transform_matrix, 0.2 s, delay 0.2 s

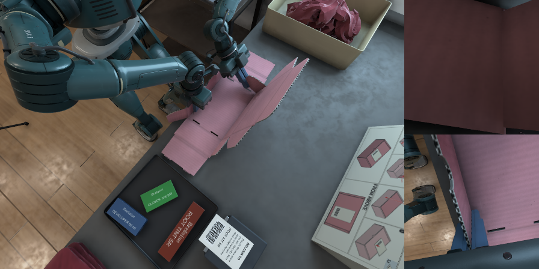R 423 -65 18, 0 0 -100, 100 1 0, 3. L 516 117 28, 67 2 -75, -2 100 0, 3. Base. Camera 665 -313 652, -24 27 -93, 80 60 -3
right matrix: -0.015 1.000 -0.002 0.423 1.000 0.015 -0.003 -0.065 -0.003 -0.002 -1.000 0.018; gripper: 0.003
left matrix: -0.746 -0.023 0.665 0.516 -0.015 1.000 0.017 0.117 -0.666 0.003 -0.746 0.028; gripper: 0.003
base: 0.000 0.000 0.000

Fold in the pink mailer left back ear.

right matrix: -0.007 1.000 0.000 0.424 1.000 0.007 0.002 -0.064 0.002 0.000 -1.000 0.019; gripper: 0.004
left matrix: -0.764 -0.016 0.645 0.516 -0.006 1.000 0.018 0.117 -0.645 0.010 -0.764 0.019; gripper: 0.005
